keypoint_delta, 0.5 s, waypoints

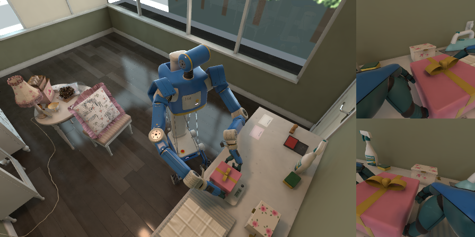R 230 1100 418, 39 83 40, 71 0 -70, 70, tips 11 5 125, 19 91 125, 4 90 125. L 325 1098 527, -36 83 -43, -77 0 64, 47, tips 10 -5 124, 13 -90 125, 7 -44 73. Base. Camera 2028, 0 75 66, 100 0 0

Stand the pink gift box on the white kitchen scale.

R499498497493502500500502494t504499500i503498501m500500500 L503497501500505511506505504t505500501i503501501m500500499 B500500500
